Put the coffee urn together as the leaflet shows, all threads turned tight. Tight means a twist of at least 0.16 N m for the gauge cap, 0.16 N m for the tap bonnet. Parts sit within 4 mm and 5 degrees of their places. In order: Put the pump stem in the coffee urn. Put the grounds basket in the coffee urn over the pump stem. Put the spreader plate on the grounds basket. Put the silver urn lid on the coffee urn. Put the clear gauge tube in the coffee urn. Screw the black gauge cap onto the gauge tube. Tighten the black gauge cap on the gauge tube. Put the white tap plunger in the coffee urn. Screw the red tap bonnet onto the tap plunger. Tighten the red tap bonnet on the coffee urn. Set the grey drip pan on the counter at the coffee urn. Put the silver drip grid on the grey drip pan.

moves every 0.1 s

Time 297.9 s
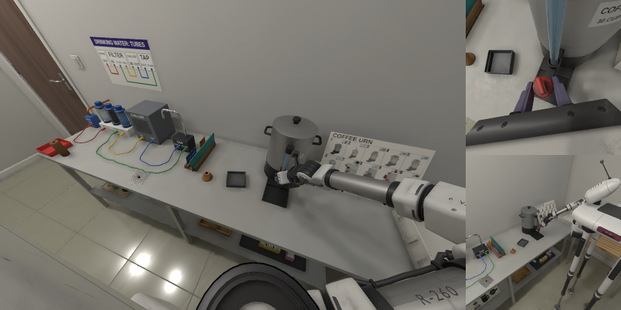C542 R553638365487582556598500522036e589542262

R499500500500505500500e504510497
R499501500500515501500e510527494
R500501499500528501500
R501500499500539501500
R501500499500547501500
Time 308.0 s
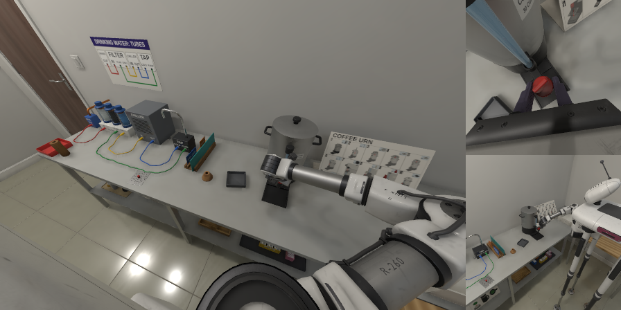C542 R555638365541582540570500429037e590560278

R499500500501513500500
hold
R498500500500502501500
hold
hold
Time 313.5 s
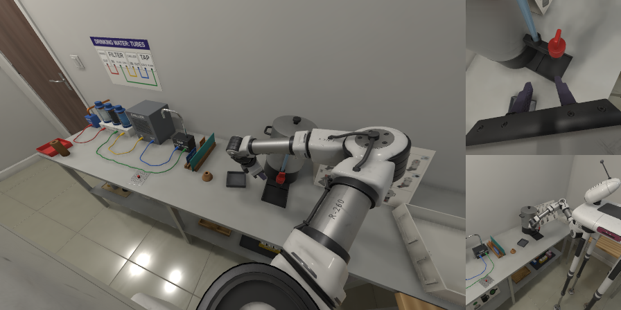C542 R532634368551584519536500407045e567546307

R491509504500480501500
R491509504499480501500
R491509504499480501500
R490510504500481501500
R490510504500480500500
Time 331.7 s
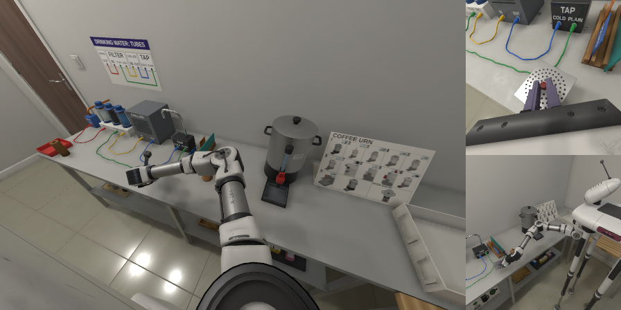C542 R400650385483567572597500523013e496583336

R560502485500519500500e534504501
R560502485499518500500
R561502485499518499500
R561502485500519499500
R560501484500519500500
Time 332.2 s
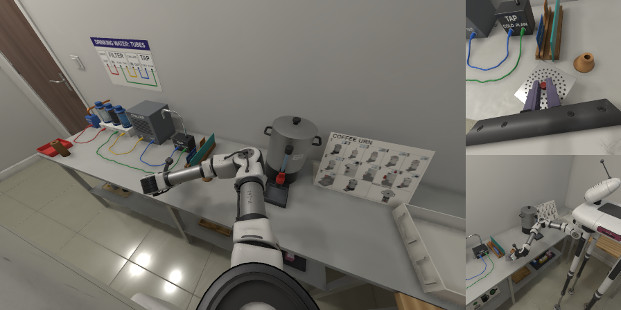C542 R431650378506567574600500492013e513584336

R560501484500518500500e530496496
R560502484499518500500e527486497
R560503483500518500500e522475497
R560504483500519499500
R560503483500519500500e525483494
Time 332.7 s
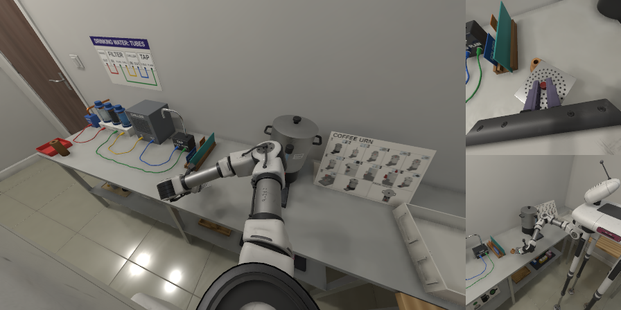C542 R460650370528567569593501462013e527576334

R560507482499519500500
R560505483499518500500
R559506483499518500500
R559506483500518500500e524482489
R559506483500518499500e522477489
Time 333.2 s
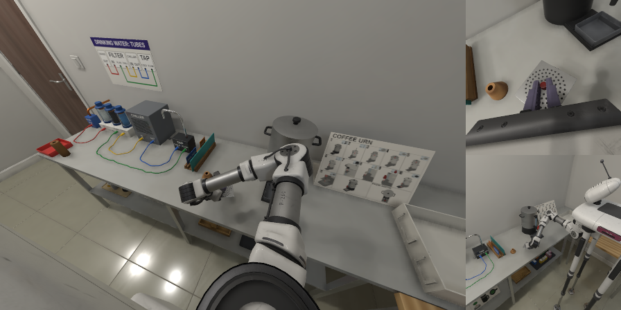C542 R490653362547568557577501436013e543572329

R559505482500518499500e528487485
R559505482499518500500
R559506482500518500500
R558505483500518500500
R557505484500517500500
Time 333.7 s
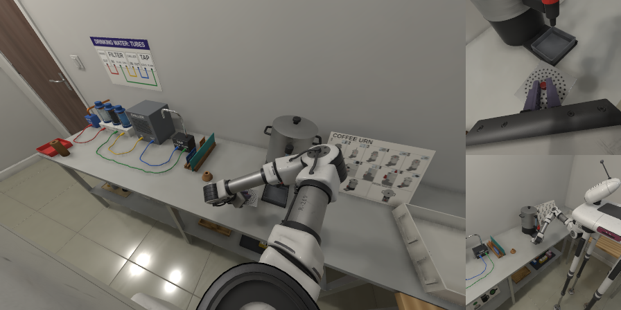C542 R520656353562568539553500415013e559568320

R553506494500513500500
R549506506500509500500e524496478
R543507518e518500482
R539507525e517504483
R532506525500500500500e513504487
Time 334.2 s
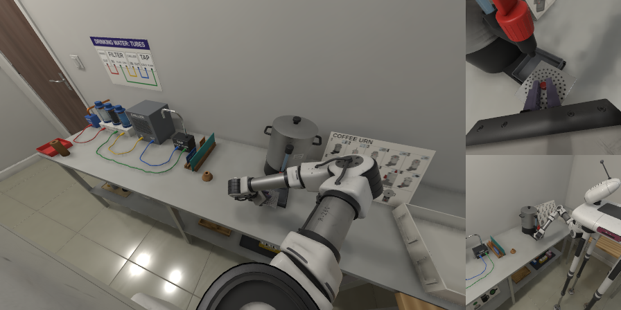C542 R542659356567568530541500409013e571567310

R527504522
R523504518
R520503515
R512502509
R504500504
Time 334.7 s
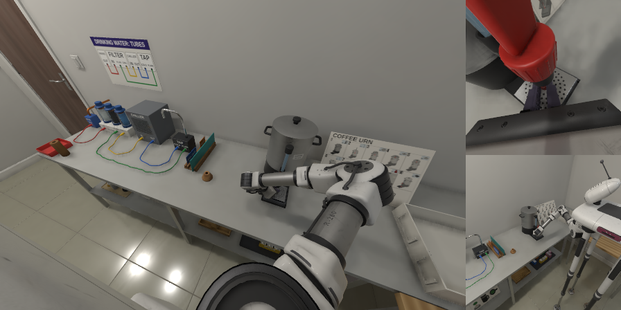C542 R554661366567568530540500408013e573567307

hold
hold
hold
R500500500499500499500
R502501498495500497500
R503502496491500496500
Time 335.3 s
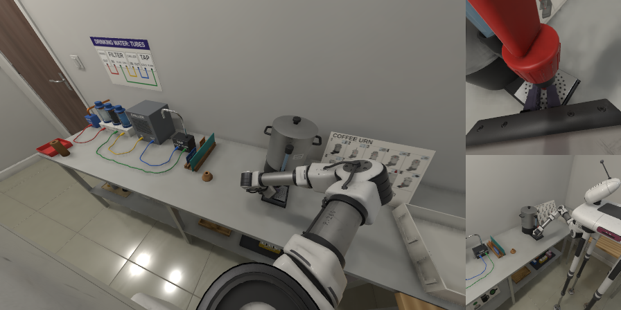C542 R554661366568568529540499409013e573567308

R503504497492500497500
R501505499496500498500
R499504502
R498502504
R498501505
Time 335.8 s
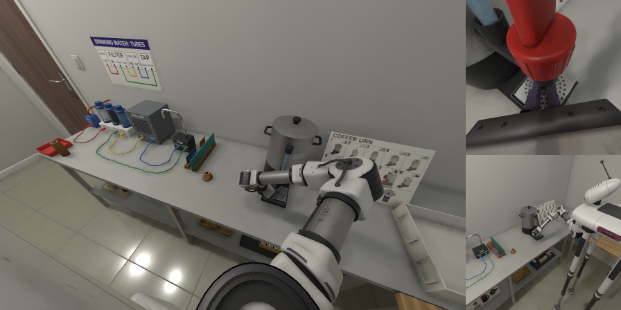C542 R555663366571567523540489409013e570568310

R498502503501500501500
R499502502503500502500
R500504500505500502500
R501505499506500503500
R501505498506500502500
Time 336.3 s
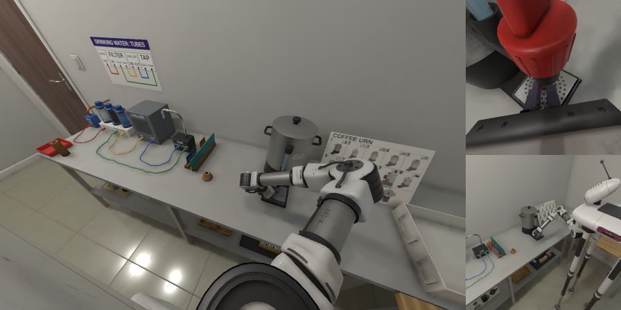C542 R555665367569568527540496409013e571569309

R501503497504500502500
R501502498502500501500
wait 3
R500500500500500500518
hold
hold
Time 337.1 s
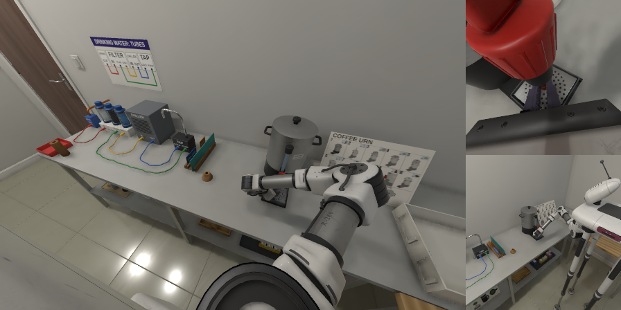C542 R555666366567568529540500408013e573570308

hold
hold
hold
hold
hold
R495495498
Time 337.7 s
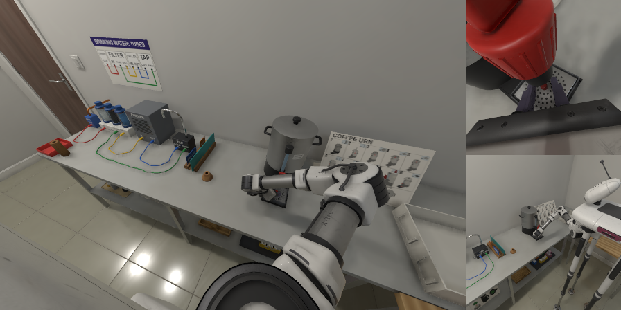C542 R555666366567568529540500408031e573570308

R488485495
R480477488
R475474479
R472474471e499489499
R469473465e498490500
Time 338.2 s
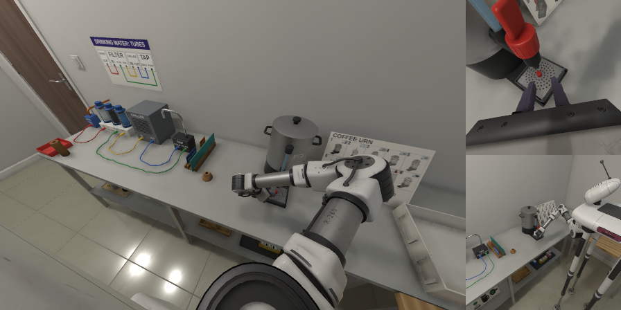C542 R544654356567568530541500409031e572564308

R471475466e498492501
R476480471
R484487481
R492494491
hold
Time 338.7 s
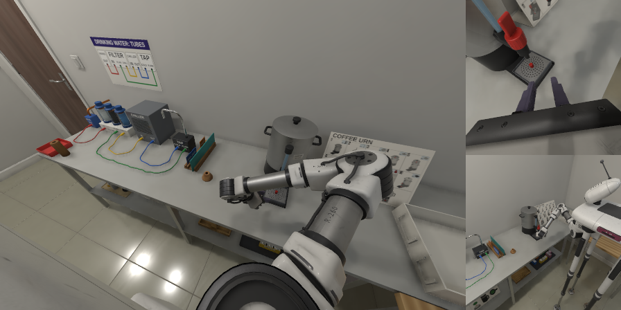C542 R535646346567568530541500409031e571561308

hold
hold
hold
hold
hold
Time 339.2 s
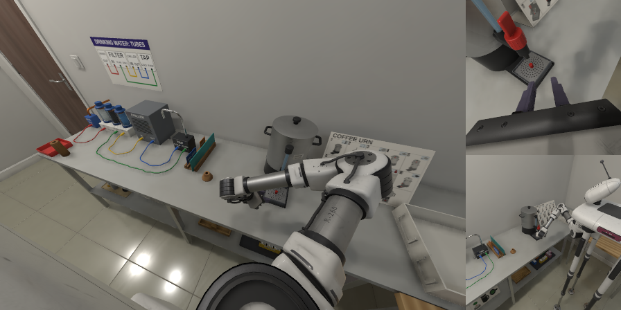C542 R535646346568568530540500409031e571561308

hold
hold
hold
hold
hold
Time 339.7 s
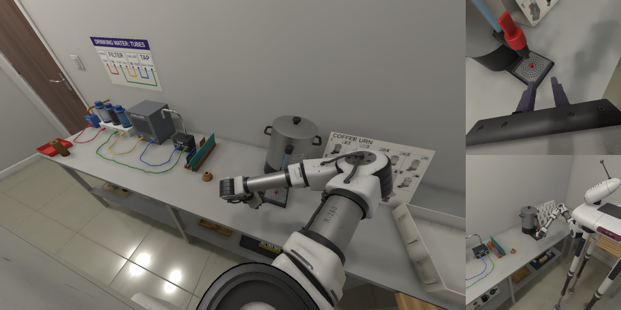C542 R535646346568568530540500409031e571561308

done
